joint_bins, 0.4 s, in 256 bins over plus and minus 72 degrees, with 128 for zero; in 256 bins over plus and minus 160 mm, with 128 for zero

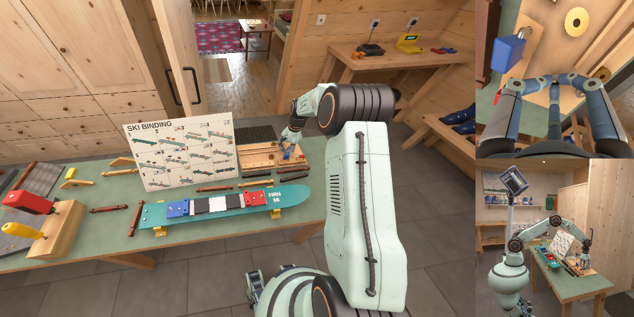R joints 13 45 78 2 50 -14, 569 -137 31, 0 0 -100, 100 0 0, 10, tips 0 -12 144, 13 7 145, -11 6 144. Torso joints 283. Base. Head -9 52. Camera 46 199 678, 61 -9 -78, -15 -99 0

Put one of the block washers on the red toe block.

128 126 128 128 129 128 0 128 129 127 127 127 127 130 127 127 128 128 128 128 128 128
